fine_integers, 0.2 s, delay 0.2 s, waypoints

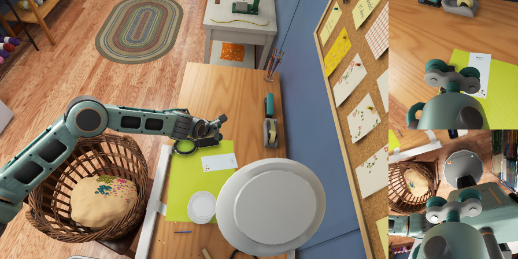R 312 62 643, 0 0 -100, 0 -100 0, 40. L 628 730 234, 49 48 -73, 23 -88 -43, 40. Camera 588 182 1030, -6 56 -83, 99 14 2
31167,6152,64275,31414,-18,-4,4000,62750,73024,23392,-25333,-1320,-7598,4000

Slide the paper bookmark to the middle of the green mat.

31164,6124,64271,31413,-18,-10,4000,63374,73613,13098,-25337,-1274,-7606,4000
